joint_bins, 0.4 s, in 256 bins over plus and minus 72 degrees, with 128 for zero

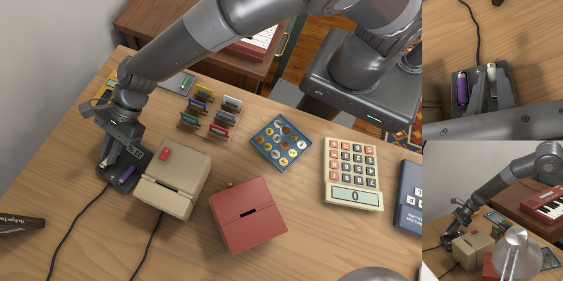R joints 24 49 -30 93 103 46 64, 665 -449 55, 76 -6 -65, -8 -100 0, 14. Camera 703 -129 633, -34 -19 -92, -51 86 1

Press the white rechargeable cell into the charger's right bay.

128 128 128 128 128 127 129 0
